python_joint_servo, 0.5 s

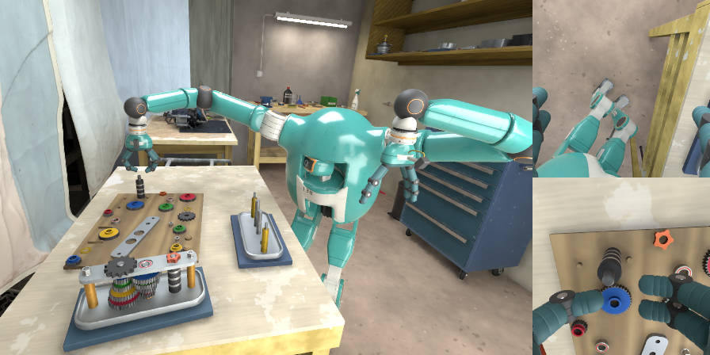R joints 121 112 -105 82 107 -83 -134, 423 -608 116, 0 1 -100, -60 80 1, 27, tips 0 -23 129, 12 22 130, -12 21 130. L joints 115 89 -56 131 -62 100 26, 359 231 218, 0 0 -100, 69 -73 0, 126, tips 0 75 145, 12 -74 147, -12 -74 147. Torso joints 384. Base. Camera 1106 220 503, -85 -39 -36, -44 89 7
right.servo_j([2.118, 1.952, -1.827, 1.427, 1.867, -1.450, -2.343])
right.gripper.move(0.027)
right.move_thumb(0.000, -0.023, 0.129)
right.move_index(0.012, 0.022, 0.130)
right.move_middle(-0.012, 0.021, 0.130)
left.servo_j([2.007, 1.555, -0.984, 2.283, -1.081, 1.748, 0.459])
left.gripper.move(0.126)
left.move_thumb(0.000, 0.075, 0.145)
left.move_index(0.012, -0.074, 0.147)
left.move_middle(-0.012, -0.074, 0.147)
torso.move(0.384)
base.move(0.000, 0.000, 0.000)

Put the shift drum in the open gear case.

right.servo_j([2.103, 1.938, -1.830, 1.378, 1.872, -1.438, -2.382])
right.move_index(0.012, 0.021, 0.130)
